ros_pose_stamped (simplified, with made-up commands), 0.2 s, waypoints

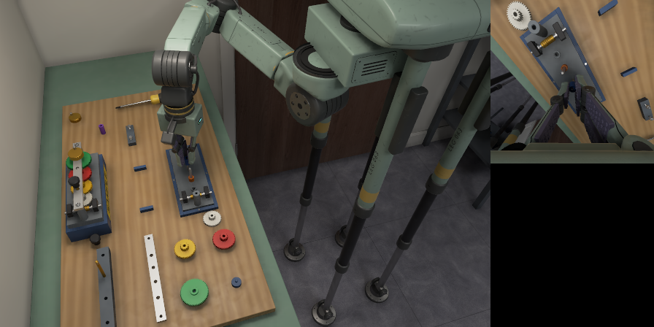R 547 -7 85, 0 0 -100, 84 -55 0, 9. Base. Camera 634 658 791, -22 -63 -74, -95 33 1
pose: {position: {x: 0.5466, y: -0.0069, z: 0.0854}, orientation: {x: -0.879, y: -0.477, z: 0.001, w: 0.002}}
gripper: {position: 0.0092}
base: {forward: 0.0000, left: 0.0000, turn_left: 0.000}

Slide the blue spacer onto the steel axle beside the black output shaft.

pose: {position: {x: 0.5465, y: -0.0068, z: 0.0679}, orientation: {x: -0.879, y: -0.477, z: 0.000, w: 0.003}}
gripper: {position: 0.0000}
base: {forward: -0.0001, left: 0.0000, turn_left: 0.000}
